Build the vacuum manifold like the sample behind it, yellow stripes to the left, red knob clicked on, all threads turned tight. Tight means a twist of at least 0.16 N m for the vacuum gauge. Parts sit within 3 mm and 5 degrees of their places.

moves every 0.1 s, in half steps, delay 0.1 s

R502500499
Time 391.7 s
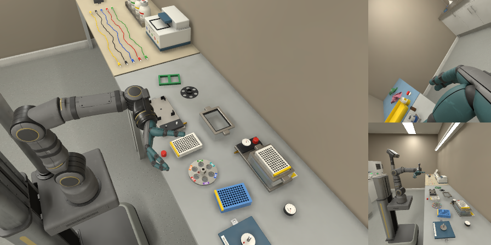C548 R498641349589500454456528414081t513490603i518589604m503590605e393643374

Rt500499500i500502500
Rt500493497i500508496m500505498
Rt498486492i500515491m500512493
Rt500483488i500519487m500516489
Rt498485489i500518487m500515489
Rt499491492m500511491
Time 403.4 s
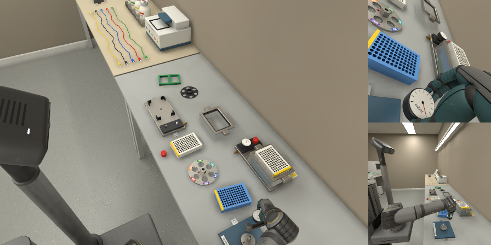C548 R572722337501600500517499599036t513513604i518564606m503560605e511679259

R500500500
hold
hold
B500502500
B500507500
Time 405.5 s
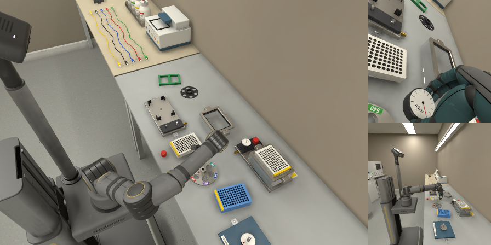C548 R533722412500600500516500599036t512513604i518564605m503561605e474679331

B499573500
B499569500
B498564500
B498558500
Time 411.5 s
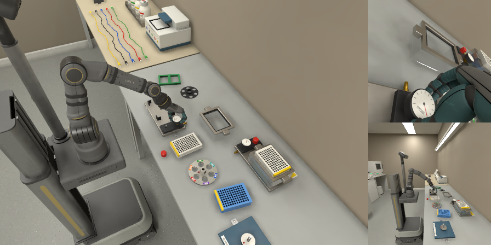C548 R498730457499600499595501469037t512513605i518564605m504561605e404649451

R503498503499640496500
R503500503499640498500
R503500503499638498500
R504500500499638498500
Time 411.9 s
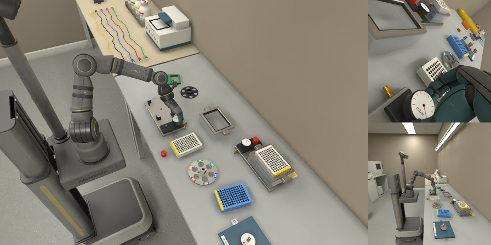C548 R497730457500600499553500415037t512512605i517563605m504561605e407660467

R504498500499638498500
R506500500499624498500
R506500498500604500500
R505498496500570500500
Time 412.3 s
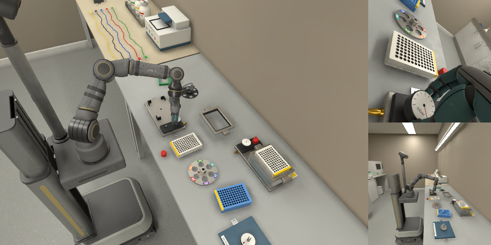C548 R497730458500600499471499404037t512513605i517563605m503562605e427675474

R505498496
hold
hold
hold
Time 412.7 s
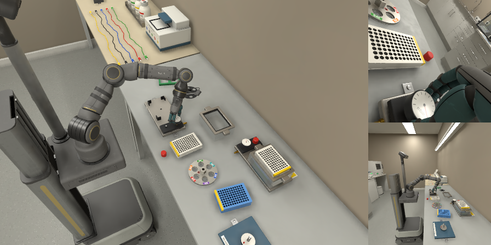C548 R497730458500600500450500413037t512513605i517563605m503562605e430677473

R510498492500496500500t504509499i500494499m500499500
R513498491500492500500t501502500i500499500
R513498491502482499500t500499500i500501500m500501500
R510498494502470499500t501499500i500502500m500501500
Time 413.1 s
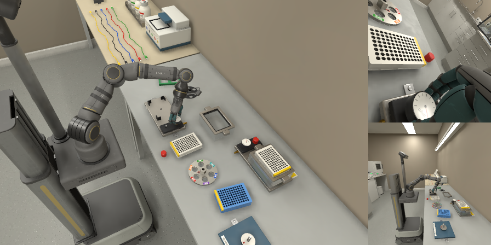C548 R498730457500600500454500411040t511511605i517564605m503563605e431677473

R506498498500448500500t501499500i500503500m500502500
R502498499499424498500t501498500i500503500m500502500
R502498499499400498500t501494500i500507500m500508500
R500500500500382500500t501495500i501506500
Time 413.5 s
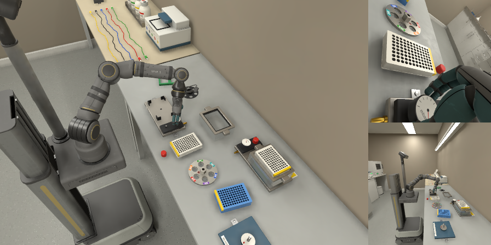C548 R499730457500600500490500401046t512508605i517567605m503566605e422671473

R502500499500372500500t501498500
R500500500498368501500
R500500500500368500500t500501500
R500500500500368500500
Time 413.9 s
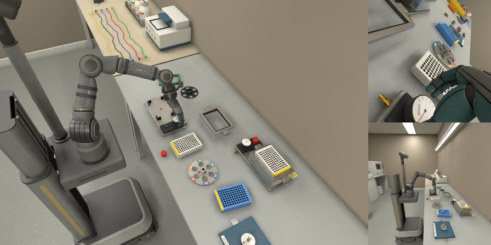C548 R499730457500600500560500420054t513506605i518572605m503572605e407658465

R502502499500368500500
R503502501500370500500
R501502502500386500500
R501502502502404499500
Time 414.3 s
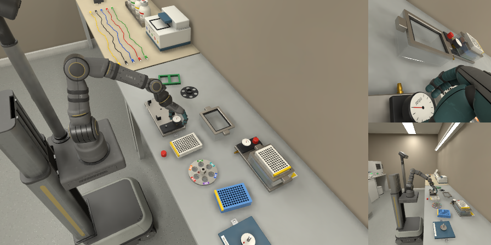C548 R499730457500600499598500482053t513506605i518572605m503572605e406646442

R501502502502420499500
R500500500502428499500
R502498499500434500500
R501498497500436500500
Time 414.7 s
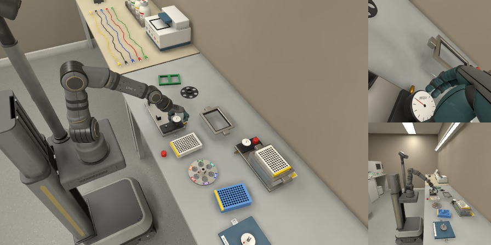C548 R498730458500600500597500525053t513506605i518572605m503572605e410643428

R502498499500438500500
R500498500500434500500
R501498502500418500500
R501496502502400499500
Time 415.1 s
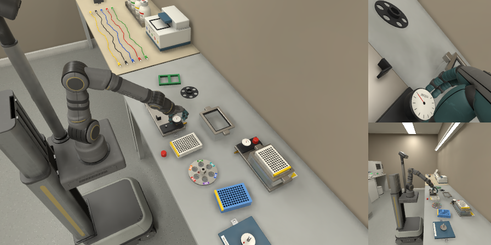C548 R498730457499600499584501554053t513506605i518572605m503572605e411644429

R503496503502382499500
R503496501504372499500
R502500499502368499500
R499502498502368499500
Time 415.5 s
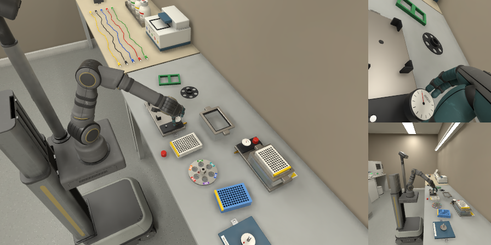C548 R499730458500600499533501594053t513506605i518572605m503572605e421647437

R499502498501382502500
R497500499501402502500
R497500499501436502500
hold
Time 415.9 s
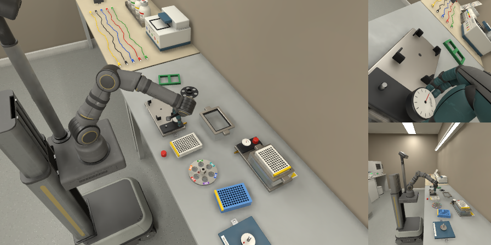C548 R499730457500600500465500594053t513506605i518572605m503572605e437657442

hold
hold
hold
R498498501500504500500t500504500i500495500m500495500
R497498503500510500500t500510500i500489500m500490500
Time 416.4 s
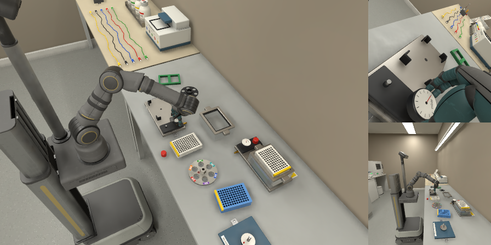C548 R498730457500600500461500592052t513507605i518571605m503571605e438657442

R495498504500518500500t500511500i500488500m500488500
R499500503500530500500t500510500i500501500m500495500e479488502
R500500500500548500500t500499500i500499500
R502500499500570500500t501504499i500497499m500499499
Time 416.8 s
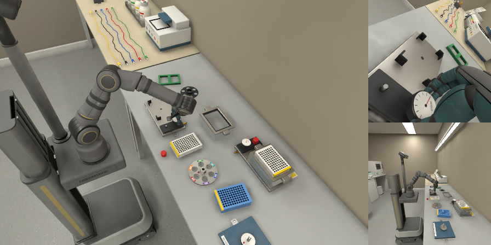C548 R498730458500600500475500597040t512513605i518567605m503565606e435655442

R500500500500594500500t502509498i500492499m500496498
R500498500500616500500t502513498i500492499
R500498500500628500500m500496499
R500498500500630500500t502513498i499492499m500495499
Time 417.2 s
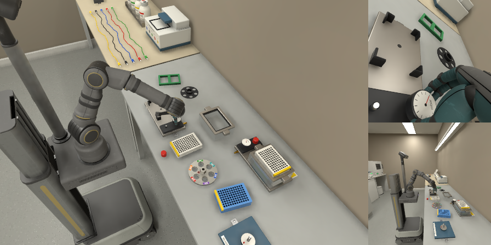C548 R498730458500600499534501594038t512513604i518564605m503564605e422648437

R500500500500614500500
R502500499500594500500t503513498
R502500499500578500500
R502500499499570498500
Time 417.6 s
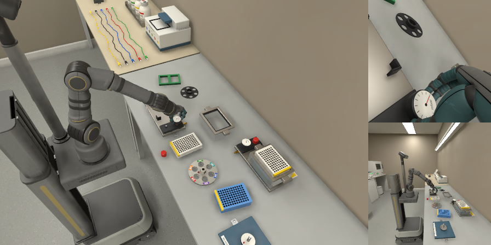C548 R498730458499600500578501562038t512514604i518565605m503564605e413644430

R503500501499566498500
R503500501499562498500
R503500501500560500500
R503500501500558500500
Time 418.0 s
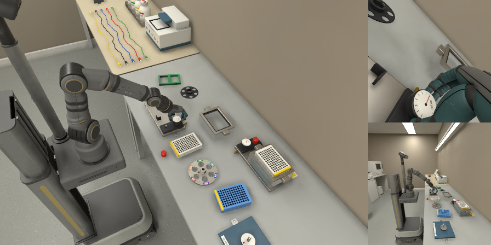C548 R498730458499600500597501525038t512514604i517565605m503563605e410644426

R504500500498572501500e497502537
R506498500497594499500
R506498498497616499500
R506496498497630497500
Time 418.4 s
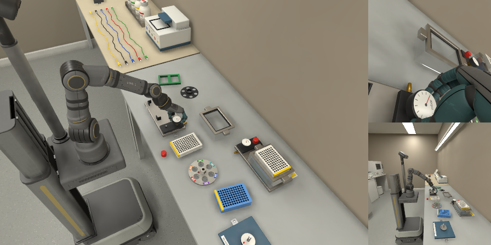C548 R498730458499600501599501486038t512513604i517564605m503563605e410644430

R506496498497636497500
R504498499497636499500
R504498499497636499500
R503498497500636500500i500495499m501498500
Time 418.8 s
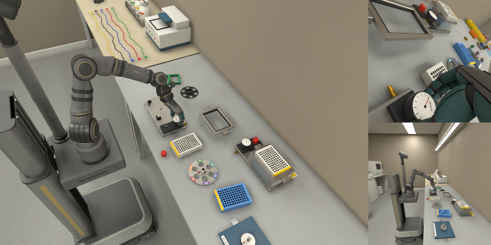C548 R498730458500600500562500422038t511512604i517563605m503562605e410650452

R504498499500636500500
R501498497500636500500
R501500497501624502500
R501500497501606502500t506514498
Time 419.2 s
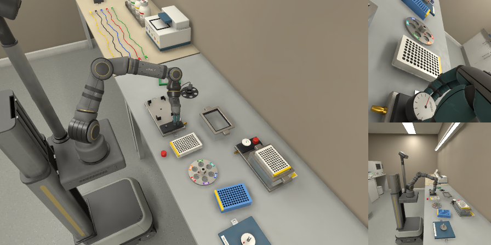C548 R498730458501600499481500402038t510512604i517563605m503563605e425666467

R503500497501576502500
hold
R503498497501518502500
hold
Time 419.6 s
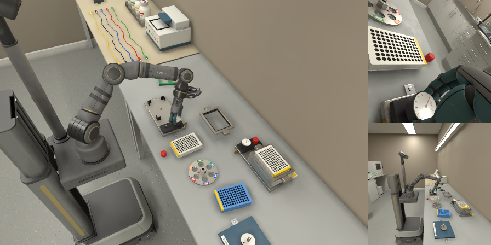C548 R498730458501600499451500413038t511513604i517563605m503563605e432671468

hold
hold
R505498496503496501500t503507500i500497500m500498500
R507498495503490501500t499500500i500499500m500499500
R507498495503482501500t500499500i500501500m500501500
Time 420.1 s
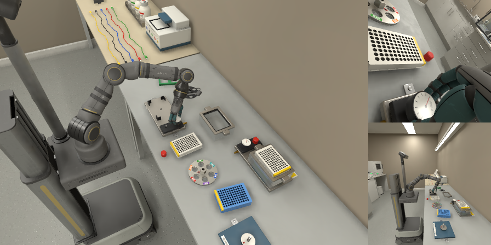C548 R498730458500600500450500413039t511512604i517564605m503563606e432671467

R505500496503470501500t500498500i500502500m500502500
R502500499501448502500t501498500i500503500m500502500
R500500500501424502500t501498500i500503500m500503500
R500500500500398500500t501495500i500506500m500507500e423446489
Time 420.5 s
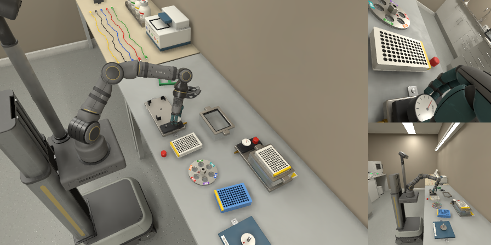C548 R499730457500600501463501407043t511510605i517565605m503565606e430669467

R500500500500382500500t501497500
R500500500500372500500t501498500i500504500
R500500500500368500500t501500500
R502500499502366499500t501500500
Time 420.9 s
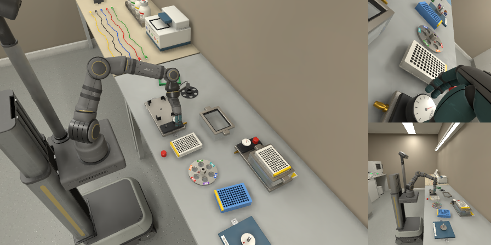C548 R499730457500600500525500403052t512507605i517571605m503572606e417659464

R503500501502366499500
R501502502502368499500
R501502502502372499500
R499502503502388499500
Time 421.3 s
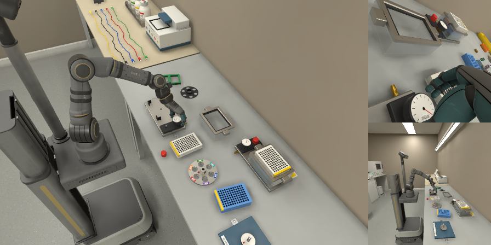C548 R499730457499600500586501448053t512506605i517571605m503572606e409647445

R501500502502410499500
R500500500500426500500
R500500500500432500500
R501500497500436500500
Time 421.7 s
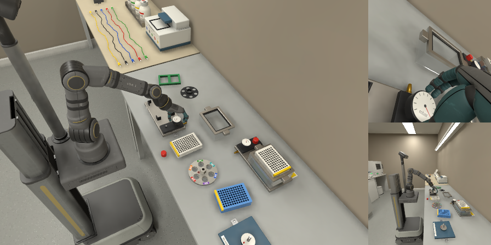C548 R498730458499600501600501508053t512506605i517571605m503572606e410644428

R502498499500438500500
R502498499500440500500
R503498501502440499500
R500498500502428499500
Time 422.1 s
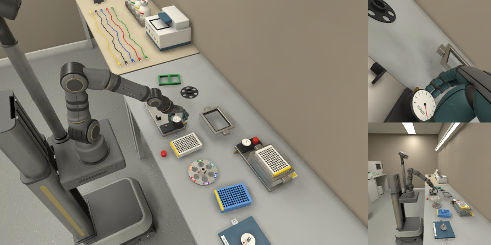C548 R498730458499600500592501538053t512506605i517571605m503572606e411644428

R501498502502410499500
R501498502503390497500
R503498503503376497500
R503498501504370499500
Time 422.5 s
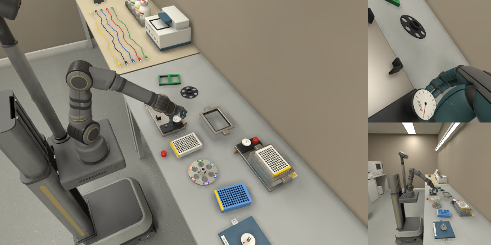C548 R498730458498600499565501576053t512506605i517571605m503572606e416645433

R500498500502366499500e601554551
R499500498503374501500
R497500497503390501500
R497500497501418502500
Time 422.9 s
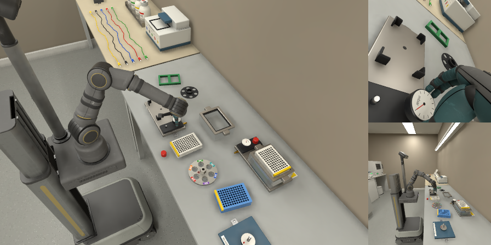C548 R498730458500600500487500599053t512506605i517571605m503572606e435655442

R497500499500452500500
R499500498500480500500
hold
hold
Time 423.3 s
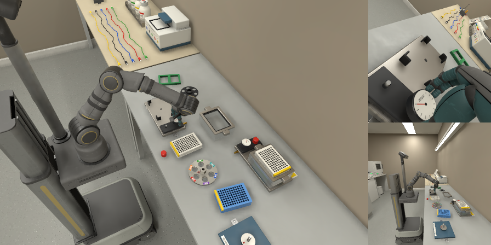C548 R498730458500600500460499592053t512506605i517571605m503572606e438658443

R500500500
Rt500502500i500498500m500498499
R499500503500504500500t500507500i500493500m500493499
R497500503498508501500t500512500i500488500m500488500
R497500503498516501500t500501500i500499500m500499500
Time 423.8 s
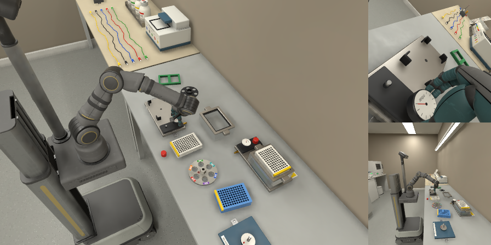C548 R498730458500600501460499592049t513508605i517569605m503570605e438658442

R499500503498526501500t500503500i500498500m500501500
R501500502500544500500t501508499i500497499m500501499
R501500502499564498500t501513498i500491499m500496499
R501498502499590498500e434458485
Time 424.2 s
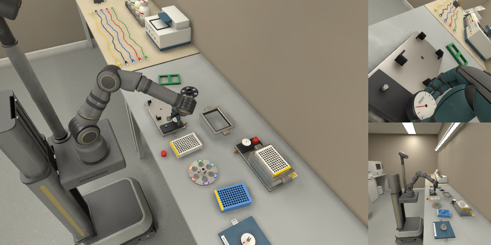C548 R498730458499600500477500597040t512513605i517565605m503566605e434654441

R501498502499612498500t502513498i500492499m500496500
R501498502500626500500
R503500501500632500500
R503500501500618500500
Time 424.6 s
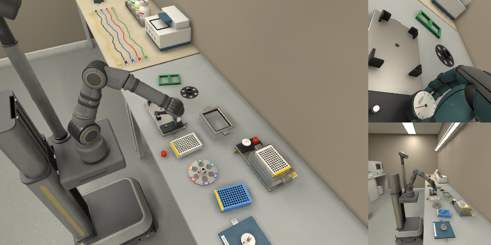C548 R498730458500600499530501595038t511513604i518564605m503564605e424648438

R500500500500600500500t503513498
R500500500499582498500
R502500499499574498500
R503500501499568498500
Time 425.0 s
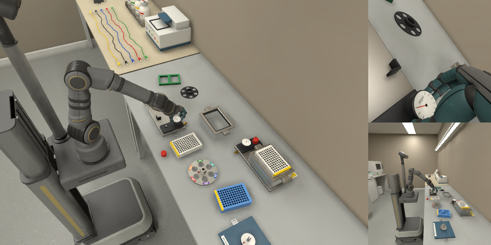C548 R498731458499600499580501560038t511514604i518565605m503564605e412644430

R503500501500562500500
R503500503500560500500
R503500503499558498500
R504500500499570498500
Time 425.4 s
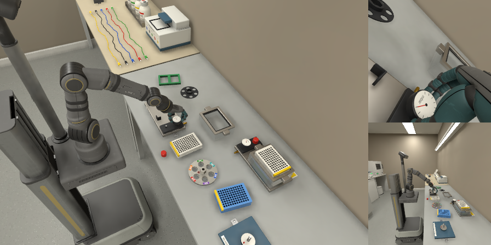C548 R498731458499600500597501523038t512514604i518565605m503564605e410643427

R504500500499592498500e487512578
R506498498497616499500
R506496500497630499500
R506496498497636497500
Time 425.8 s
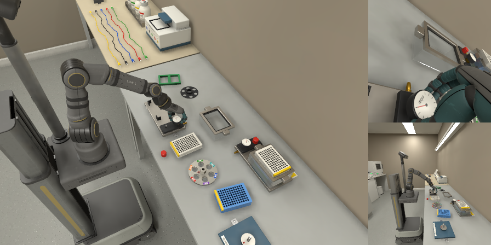C548 R498731458499600501596501471038t512513604i518564605m503564605e408646443

R504498499497636499500
R504498499497636499500
R502498499500636500500t504514498i499494499
R502498499500636500500
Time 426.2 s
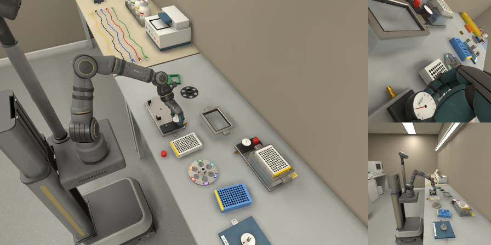C548 R498730458500600500548500412038t511512604i518563605m503563605e413659464

R502500499500636500500t505514498
R502500499501626502500
R501500497501608502500
R501498497501578502500
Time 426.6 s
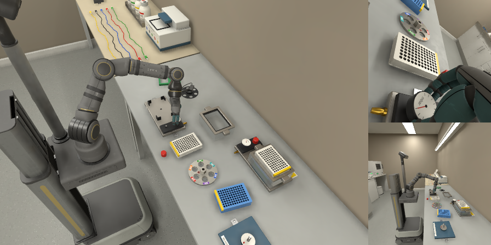C548 R498731458501600500482500402038t511513604i517564605m503564605e424669470

R501498497501546502500
hold
hold
hold
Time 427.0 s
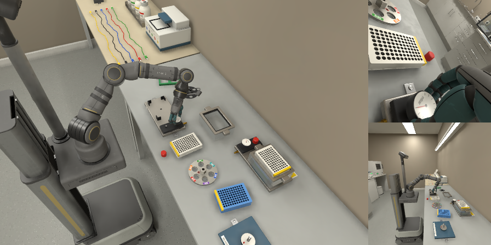C548 R498731458500600499449500414038t512513604i517564605m503564605e432674469

R505498496503496501500t503511499i500494499
R506498493503490501500t501504500i500498500m500499500
R506498493503480501500t500499500i500501500m500501500
R504498494502470499500t500499500i500501500
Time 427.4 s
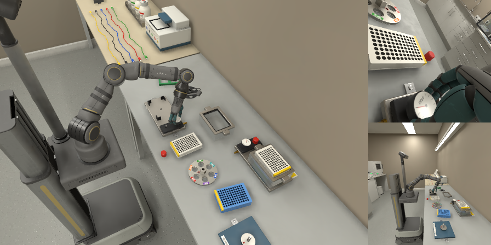C548 R498731458500600500452500412039t511513605i517565605m503564605e432673469

R503498497500448500500t501499500i500502500m500502500
R502498499500424500500t501498500i500503500m500503500
R500498500500398500500t501496500i500506500m500506500
R500498500500382500500t500495500i500506500m500506500
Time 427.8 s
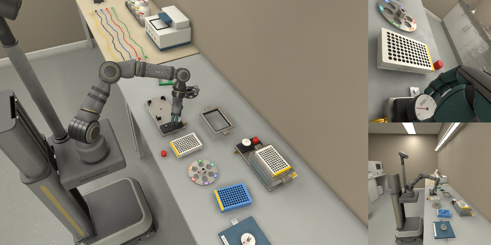C548 R499730457500600500481500402044t512510605i517567605m503567605e423667469

R500500500500372500500
R500500500500368500500t500498500m501502500
R503502501500366500500
R501502502500366500500t501501500
